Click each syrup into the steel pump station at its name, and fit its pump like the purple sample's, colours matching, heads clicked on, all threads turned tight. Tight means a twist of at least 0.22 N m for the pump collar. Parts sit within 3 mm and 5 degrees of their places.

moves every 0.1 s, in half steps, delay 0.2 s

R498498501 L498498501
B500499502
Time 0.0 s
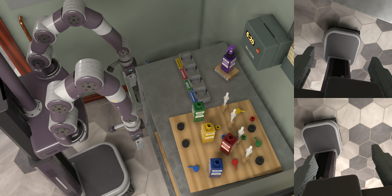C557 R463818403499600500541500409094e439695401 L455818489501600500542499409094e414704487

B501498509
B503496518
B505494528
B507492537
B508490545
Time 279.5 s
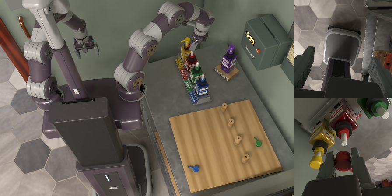C557 R536819536477597511471505404028e508721492 L396825535500600500600500509094e383711496

R496528498
R496524498
R496518498
R498510497
R498504497
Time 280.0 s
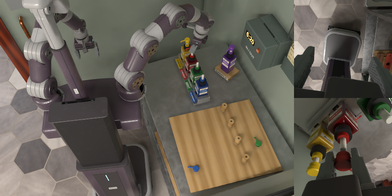C557 R536825535477597511471503404028e510724494 L396825535500600500600500509094e383710496

hold
hold
hold
R497500499
R497504499
R499510498
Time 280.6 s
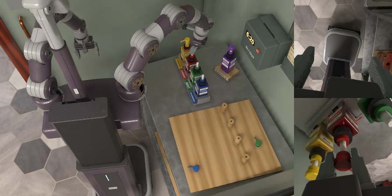C557 R536826535477597511471503405028e510725494 L396825535500600500600500509094e383711496

R499512498
R498510497
R498514497
R499518498
R499522498
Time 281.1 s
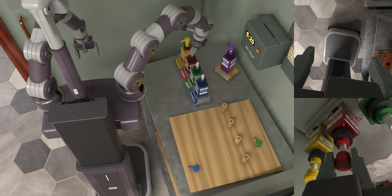C557 R536829535477597511471504404028e511726494 L396825535500600500600499509094e384711496

R499526498
R499530498500500500500
R499530498
hold
R499514498
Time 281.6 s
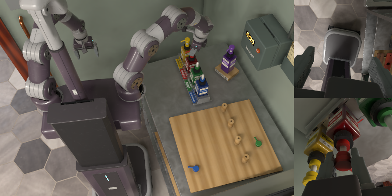C557 R536830535477597512471504404028e512728495 L395825535501600501600499509094e384711497

R499506498
R499498498
R499492498
hold
hold
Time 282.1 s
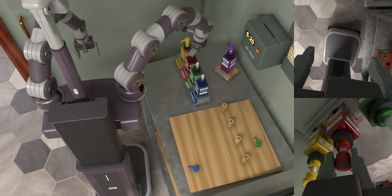C557 R536830535476597511471504404028e511727495 L396825535500600500600500509094e384711496

hold
hold
R498496497
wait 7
R498498497500500500522
hold
hold
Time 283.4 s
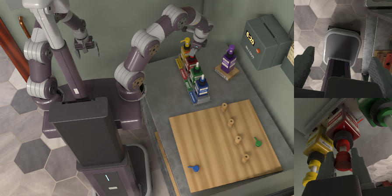C557 R536830535477597511471504404028e511727494 L396825535500600500600500509094e383710496

hold
R497498499
R497488499
R499472498
R502456492500502500500
R509446481498508501500
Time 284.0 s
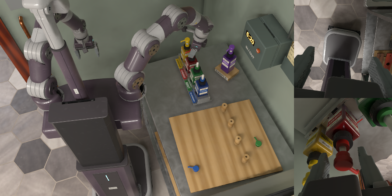C557 R536829535476597511471504404050e511726494 L396825535500600500600500509094e383711496

R522454462497518502500
R536476442493530504500
R545500423490538503500
R552516414489542502500
R554526410488546500500
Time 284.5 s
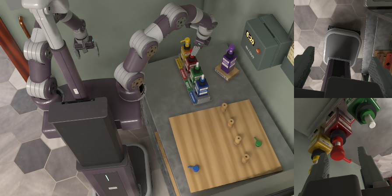C557 R542820527476597511456500410050e513721486 L396825535500600500600499509094e383711496

R556530409486546496500
R555534412484544493500
R554538415484542489500
R553546416485542486500
R550554420486540485500
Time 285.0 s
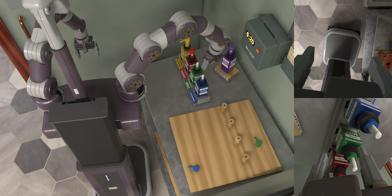C557 R557828505482598509424492435050e521725477 L396825535500600500600499509094e383711496

R547558426489536485500
R542560434489534485500
R534550447492526486500
R523534464494518490500
R512516481496510493500
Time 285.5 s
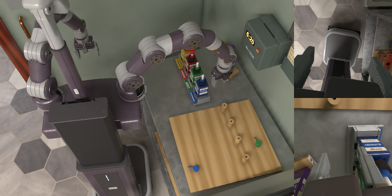C557 R569842486495600502407496464050e527734470 L396825535500600500600499509094e383711496

R502506492
R499500498
hold
hold
B496499501
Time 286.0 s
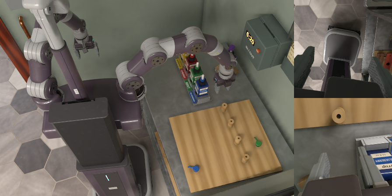C557 R572846483499600500405499470050e528735470 L396825535500600500600500509094e383711496

B486497504
B473493508
B460489512
B449486515
B441485517
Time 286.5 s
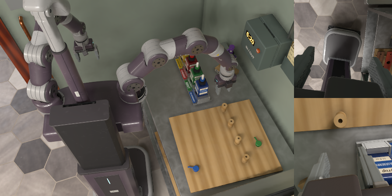C557 R574846477500600499405499468050e531735462 L397825526501600500599499511094e386710486

B438484518
B439484518
B443485517
B450487515
B459489513
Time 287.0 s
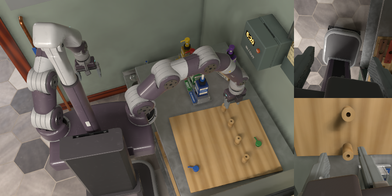C557 R582846456499600500407499462050e540735440 L403825493500600501599500517094e393711454

B471492509
B486496504
hold
hold
hold
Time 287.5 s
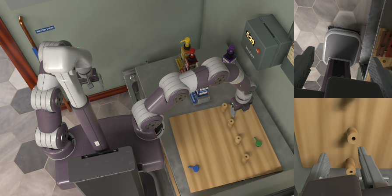C557 R586846448499600500408499460050e544735431 L406824480500600501598500519094e397711442

hold
hold
hold
hold
hold
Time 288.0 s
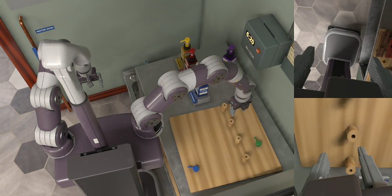C557 R586846448499600500408499460050e544735431 L406825481500600501598500519094e397711442

hold
hold
R506504487
R515510475500502500500
R529520458500504500500
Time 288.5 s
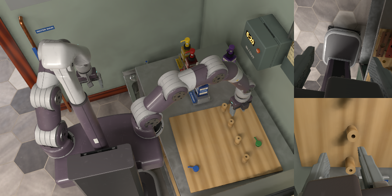C557 R586846448499600500408499460050e544736431 L405825481500600500598500519094e397711442

R542528441500504500500
R550534431500504500500
R554538426502506499500
R555540424501506497500
R555538424499506498500
